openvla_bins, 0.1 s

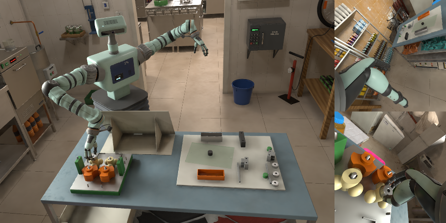R -379 231 1396, 9 85 52, -42 51 -75, 19, tips 8 24 104, 22 55 105, 4 56 105. L 229 -404 1888, 9 85 52, -69 -33 64, 81, tips 13 10 103, 18 -89 104, 3 -89 105. Base. Camera 1003, -9 -85 -53

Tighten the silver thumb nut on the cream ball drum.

128 128 128 128 128 128 18 121 116 131 131 134 130 128 134 130 128 128 128 128 128 128 255 128 128 128 128 128 128 128 128 128 128 128 128
